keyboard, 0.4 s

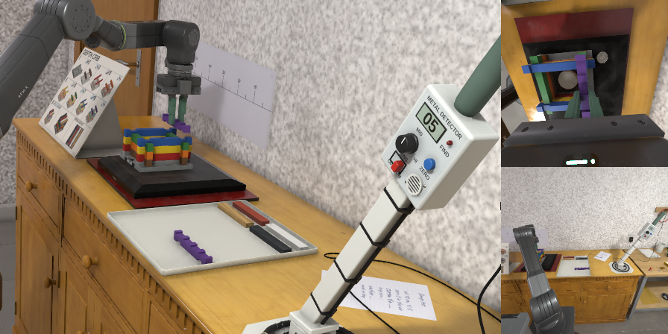R -160 397 1790, 0 100 -1, 86 1 50, 15. Base. Camera 559, 3 27 96, 99 -10 0

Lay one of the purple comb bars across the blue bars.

> a1 f6 w5 x7
